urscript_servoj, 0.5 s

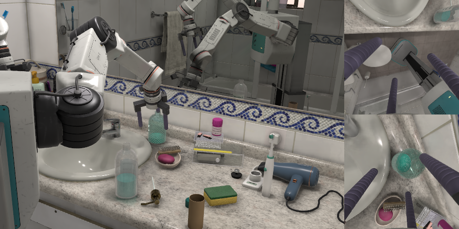R joints 112 10 -39 62 63 -43 -106, 763 -619 976, 37 -20 -91, 79 -44 42, 108. L joints 136 -1 41 80 13 -79 25, 566 -95 1138, -22 -21 -95, -54 -79 30, 116. Torso joints 803. Camera -753 -169 1551, 89 -31 -33, -32 -95 4
servoj([1.9551, 0.1757, -0.6884, 1.0860, 1.0955, -0.7489, -1.8510]) # right
rq_move(18) # right
servoj([2.3657, -0.0261, 0.7173, 1.4021, 0.2183, -1.3805, 0.4409]) # left
rq_move(0) # left
set_torso([0.803])

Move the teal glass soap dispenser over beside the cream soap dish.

servoj([1.8428, 0.2245, -0.6630, 0.9466, 1.0821, -0.7447, -1.8050]) # right
rq_move(19) # right
servoj([2.3664, -0.0251, 0.7173, 1.4036, 0.2184, -1.3806, 0.4407]) # left
